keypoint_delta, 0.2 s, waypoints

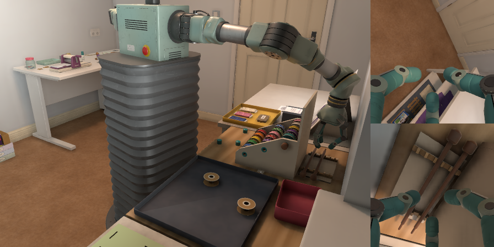R 506 477 955, -8 100 5, -84 -9 54, 36, tips 0 -26 147, 23 13 147, -23 13 147. L -37 236 1934, 35 71 62, 35 -71 61, 33, tips 0 25 146, 21 -12 147, -22 -12 147. Base. Camera 594, 0 39 92, 100 -1 0

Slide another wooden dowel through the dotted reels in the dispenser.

R499540499499500501499499501i500500500m500500500 L500500500t500500500i500500500m501500500
